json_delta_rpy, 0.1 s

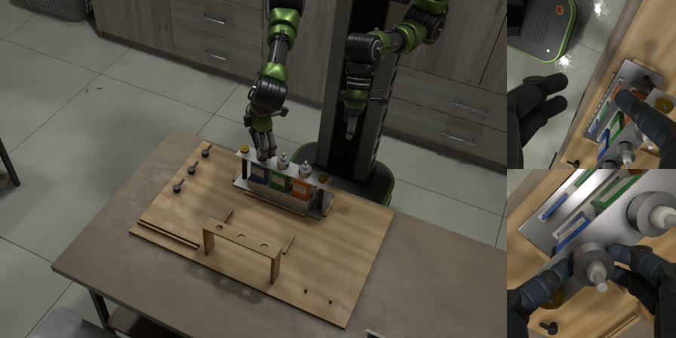R 601 -69 165, 11 14 -98, 57 80 18, 29, tips 0 -23 145, 12 23 146, -12 22 146. L 479 141 254, -13 -4 -99, 94 32 -14, 43, tips 0 31 146, 12 -30 147, -12 -30 147. Base. Camera 1619 421 1298, -61 -31 -73, -46 89 1

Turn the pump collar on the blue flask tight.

{"right": {"position": {"x": 0.0, "y": 0.3, "z": 0.0}, "rotation": {"roll": 0.0, "pitch": -0.1, "yaw": -11.6}, "grip": 0.11}}
